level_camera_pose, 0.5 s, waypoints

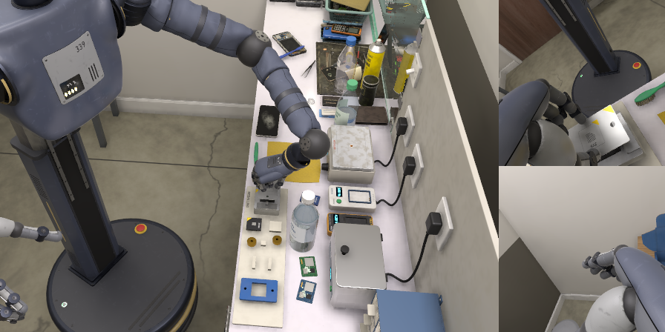R -290 597 351, 83 54 -13, -13 -3 -99, 96, tips 15 -12 123, 21 106 124, 4 106 125, -13 107 122, -28 104 102. L 55 1010 858, 0 100 8, 100 0 -8, 20, tips 15 -22 124, 16 -71 126, 7 -44 65, -10 -42 57, -21 -41 52. Base. Camera 1097, 0 74 68, 100 -1 0
R428649338583554487487497401096t500500500i500500500m500500500r500500500l500500500 L514753464500600508600500492020t500500500i500500500m500500500r500500500l500500500 B500500500

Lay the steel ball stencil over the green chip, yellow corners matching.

L514757465500600508600500492005t500494499i500506499l501500500
